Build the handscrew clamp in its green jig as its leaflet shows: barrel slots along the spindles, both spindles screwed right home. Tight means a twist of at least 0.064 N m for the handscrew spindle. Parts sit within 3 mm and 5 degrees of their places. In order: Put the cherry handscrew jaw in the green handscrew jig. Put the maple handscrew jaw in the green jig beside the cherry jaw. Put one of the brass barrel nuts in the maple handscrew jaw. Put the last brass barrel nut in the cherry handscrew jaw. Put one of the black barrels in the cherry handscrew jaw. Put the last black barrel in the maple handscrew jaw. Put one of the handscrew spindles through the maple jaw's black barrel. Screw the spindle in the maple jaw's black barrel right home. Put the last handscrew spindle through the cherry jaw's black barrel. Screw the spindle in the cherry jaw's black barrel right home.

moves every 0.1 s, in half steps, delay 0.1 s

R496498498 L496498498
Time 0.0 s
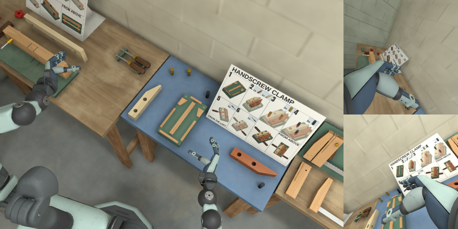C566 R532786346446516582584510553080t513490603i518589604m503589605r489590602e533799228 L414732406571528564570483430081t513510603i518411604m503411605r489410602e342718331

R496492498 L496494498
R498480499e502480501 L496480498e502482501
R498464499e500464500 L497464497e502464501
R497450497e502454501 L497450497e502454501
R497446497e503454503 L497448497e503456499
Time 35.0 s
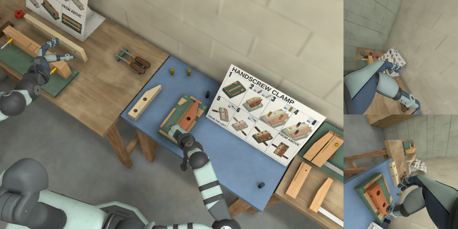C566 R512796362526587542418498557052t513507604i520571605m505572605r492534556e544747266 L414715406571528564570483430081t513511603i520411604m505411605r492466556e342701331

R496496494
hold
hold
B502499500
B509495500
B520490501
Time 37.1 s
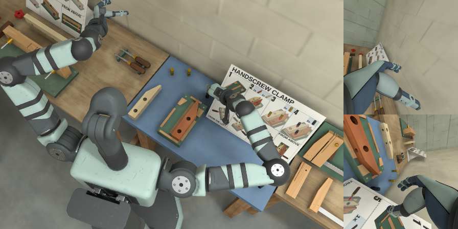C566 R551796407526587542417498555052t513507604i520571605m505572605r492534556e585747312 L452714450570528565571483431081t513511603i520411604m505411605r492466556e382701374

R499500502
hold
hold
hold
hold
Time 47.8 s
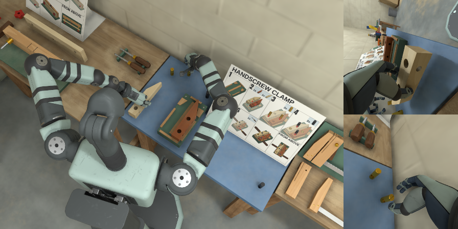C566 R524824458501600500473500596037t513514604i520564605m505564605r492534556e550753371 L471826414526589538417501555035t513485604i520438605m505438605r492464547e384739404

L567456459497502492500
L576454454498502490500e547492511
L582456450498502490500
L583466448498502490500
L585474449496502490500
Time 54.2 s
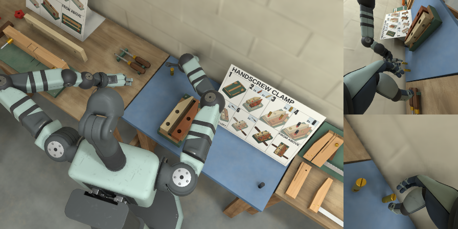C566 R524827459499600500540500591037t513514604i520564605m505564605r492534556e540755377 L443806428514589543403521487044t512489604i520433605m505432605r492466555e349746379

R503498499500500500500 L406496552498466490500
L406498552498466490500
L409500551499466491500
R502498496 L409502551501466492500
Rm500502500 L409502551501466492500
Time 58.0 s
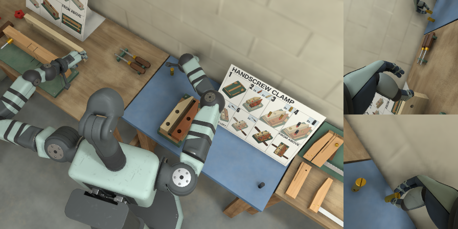C566 R524825458499600500540500592012t513526605i520551606m505550605r492534550e540754376 L397807453503588547430536438044t512489604i520433605m505432605r492466555e339769358

hold
hold
hold
hold
R496484479509500499500
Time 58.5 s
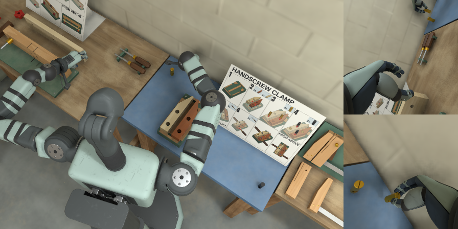C566 R524823458500600500540500591012t513526605i520551606m505550605r492535549e540754376 L397807453503588547430536438044t512489604i520433605m505432605r492466555e339769358

R489466454516500498500
R484450430520500498500
R479442417520500500500
R474440408
R471442405e512442477
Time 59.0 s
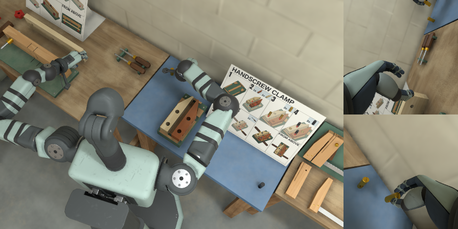C566 R520813444501599514540487591012t513526605i520551606m505550605r492535549e554746368 L397807453503588547430536438044t512489604i520433605m505432605r492466555e339769358

R471450410491500501500e491420481
R476458414482500501500e478412480
R481468427478500500500e475424481
R488480445478502500500e478444486
R495490470e485470494
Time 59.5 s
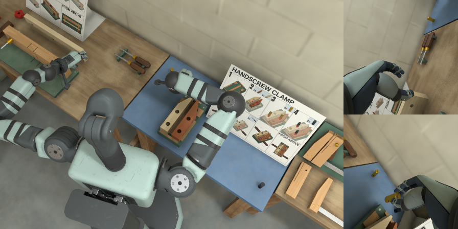C566 R514802422500600504540496592012t513526605i520551606m505550605r492535549e550727362 L397807453504588547430536438044t512489604i520433605m505432605r492466555e339769358

hold
R501500498497500501500
R501498498
hold
B500500499
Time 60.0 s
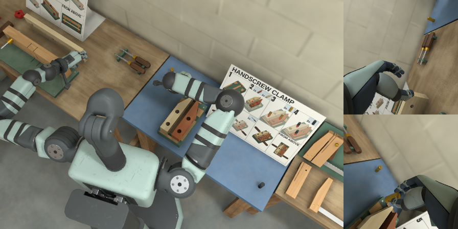C566 R513801420500600500541500591012t513526605i520551606m505550605r492535549e550726362 L397807453503588547430536438044t512489604i520433605m505432605r492466555e339769358

B499501493
B497504482
B495508468
B494511455
B492513444
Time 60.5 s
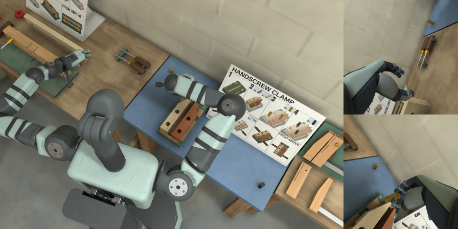C566 R519801415500600500547500588012t513526605i520551606m505550605r492535549e551726353 L405807456507588547426536443044t512489604i520433605m505432605r492466555e341769367

B491514435
B490516429
B490517426
B489518423
B489517424
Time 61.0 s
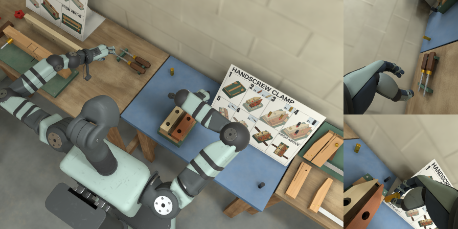C566 R535801394500600500568500574012t513526605i520551606m505550605r492535549e550726324 L435807462518588543414536463044t512489604i520433605m505432605r492466555e351769394

B490516429
B491515435
B492513442
B493511452
B495508465
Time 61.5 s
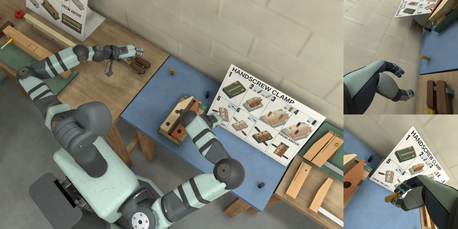C566 R544801370500600500584500555012t513526605i520551606m505550605r492535549e543726300 L464807461528588538408536485044t512489604i520433605m505432605r492466555e365769414

B497505478
B499502490
hold
hold
Rt502508498i499495498m500498499r500501499
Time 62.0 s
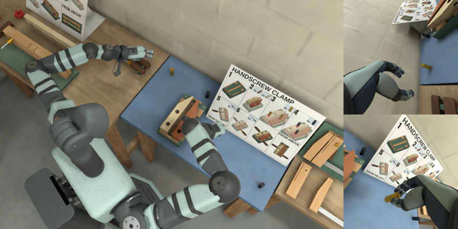C566 R546801364500600500587500550012t513526605i520551606m505550605r492535549e541726296 L471807460530588536407536490044t512489604i520433605m505432605r492466555e368769417

hold
hold
R489496500502492496500e493490501
R479496504503482493500e488480502
R469494506505474489500e488482502
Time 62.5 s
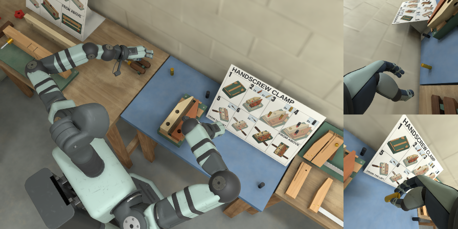C566 R544801365501600501584498553012t514526605i520551606m505550605r492536548e540723296 L471807460530588536407536490044t512489604i520433605m505432605r492466555e368769417

R464494509505470487500
R461494510506466485500
R461494510506466485500
R464494509507466488500
R463496510508466491500
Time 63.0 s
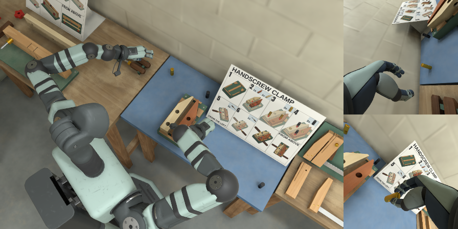C566 R535799368513599508564486575012t514526605i520551606m505550605r492536548e539722295 L471807460530588536407536490044t512489604i520433605m505432605r492466555e368769417

R461496510508466491500
R461498510506466492500 L502498496t500498500i500502500m500502500
R461498510506464492500 L507502499497506501500i500501500m500501500
R463498510507464494500e523532477 L513506499496514505500t501491499i500505499m500505499r500500499
R464500509506464496500 L524512499492522509500t500498500i500502500m500502500r499500500
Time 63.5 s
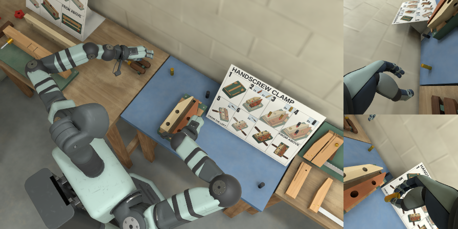C566 R525799372517597519535476590012t514526605i520551606m505550605r492536548e543726291 L472807460531589534407535493042t512488604i520434605m505433605r492466555e370766419

R466502509506464496500 L530516500490528513500t501493499i500504499m500504499
R463504510504462495500 L535516500490534513500t500502500i500499500m500499500r500500501
R460504511502462496500 L537516500490534513500m500499500
R460504511501464498500 L537518500489534515500
R462506512501464498500 L537520500491534516500
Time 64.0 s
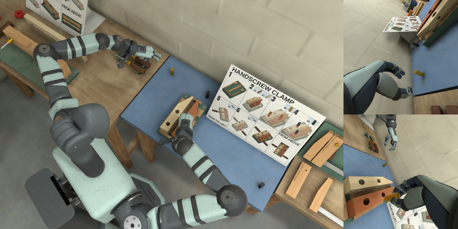C566 R515800376512596526503473596012t514526605i520551606m505550605r492536548e547733287 L481812460527595517404524517037t513485604i520436605m505435605r492466556e389748427

R465508511499462497500t500509497 L538518499493534517500
R463510510497462497500 L538516499495534517500
R462510512494464498500 L538516499496534516500
R462510512494464498500e500516526 L538518499497534516500
R460510511495464496500e499516528 L538518499497536518500
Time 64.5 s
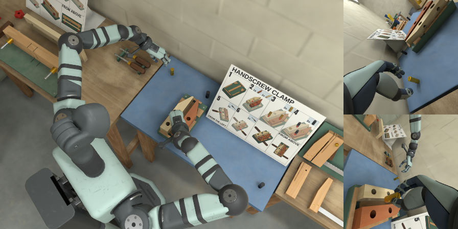C566 R505803380506596526470476592011t513527604i520551606m505551605r492536548e548737291 L490818461516599504411512545038t513485604i520435605m505435605r492466556e415744431

R463514510495466496500 L536516498499534517500
R474524506497474497500 L532514496500530515500
R484532502498486499500 L526512496501524513500
R494522500500494500500 L519508495501518509500
L510504496502512505500
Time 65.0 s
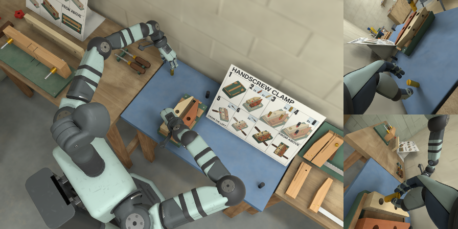C566 R498809383502597524449480584011t513527604i520551606m505551605r492536548e547741297 L499823461502600500426502567038t513485604i520435605m505435605r492466556e438750428

L503500497501506503500
L500498496
hold
R499498497
hold
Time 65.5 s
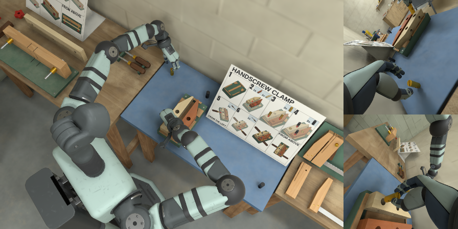C566 R498810383502597524449480583011t513527604i520551606m505551605r492536548e547741297 L500823461500600500429500570038t513485604i520435605m505435605r492466556e440751427

hold
hold
hold
L498496495
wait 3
R502502494504504500500t501508498
R505506493507508499500
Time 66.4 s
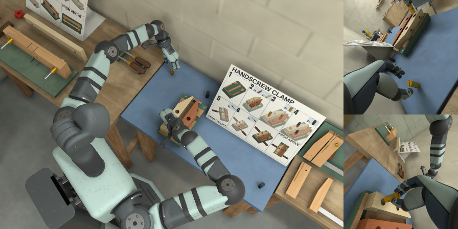C566 R498810383502597525449479584011t513527604i520551606m505551605r492536548e547742296 L500823461500600500429500570038t513485604i520435605m505435605r492466556e440751427

R505508493504506500500
R502508496
R499506497
R499504497 L498498495
R500504496
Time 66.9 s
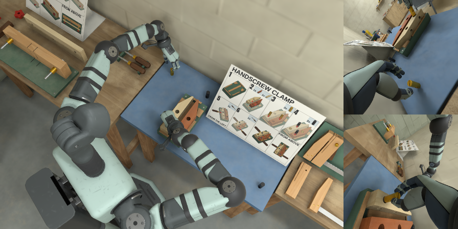C566 R499812382503596527452478585011t513527604i520551606m505551605r492536548e548744296 L500823461500600500429500570038t513485604i520435605m505435605r492466556e439751427

R499502493
R499502493
R498500495496500500500
R500498500486500503500
R501496507477500503500
